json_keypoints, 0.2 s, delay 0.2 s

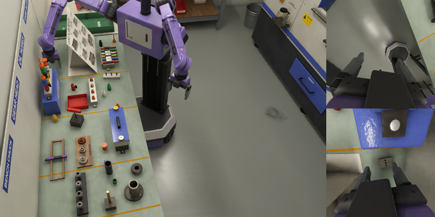R 488 -421 69, 0 0 -100, 80 -60 0, 62. L 380 431 246, 0 0 -100, 0 -100 0, 94. Base. Camera 1347 850 1351, -57 -30 -76, -52 85 6
{"right": {"points": [488.1, -421.3, 188.9, 454.8, -396.1, 69.0, 520.5, -445.9, 68.7]}, "left": {"points": [379.9, 431.3, 365.6, 379.9, 374.3, 245.7, 379.9, 488.3, 245.6]}, "base": [0.0, 0.0, 0.000]}

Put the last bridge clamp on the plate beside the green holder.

{"right": {"points": [495.5, -437.7, 139.7, 463.2, -413.5, 19.4, 528.9, -463.3, 20.0]}, "left": {"points": [380.3, 431.1, 365.6, 380.2, 374.1, 245.6, 380.3, 488.1, 245.6]}}
